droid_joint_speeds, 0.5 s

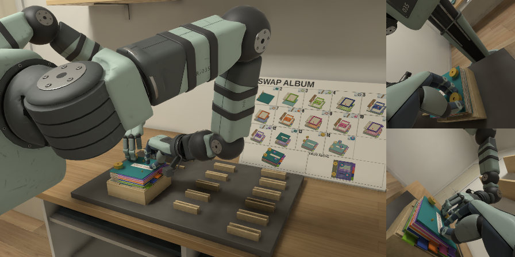R joints 112 25 5 114 -57 -4 -94, 425 -53 104, 14 54 -83, 22 80 56, 0, tips 13 32 104, 14 48 105, 5 37 62, -8 34 55. L joints 114 -1 27 75 -5 -69 -130, 454 30 102, 0 0 -100, 88 47 0, 15, tips 15 -25 105, 20 -53 104, 5 -53 105, -8 -37 46. Torso joints 710. Base. Camera -209 -526 470, 83 45 -33, 47 -88 -3

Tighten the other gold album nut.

[0.00, 0.00, 0.00, 0.00, 0.00, 0.00, 0.00, 0.83, -0.002, -0.001, -0.001, 0.000, 0.000, 0.000, 0.000, 0.000, 0.000, 0.000, 0.000, 0.000, 0.00, 0.00, 0.00, 0.00, 0.00, 0.00, 0.00, 0.97, 0.013, 0.040, 0.016, 0.003, -0.015, 0.005, 0.000, -0.020, 0.008, 0.000, 0.000, 0.000, 0.000, 0.000, 0.000, 0.000]
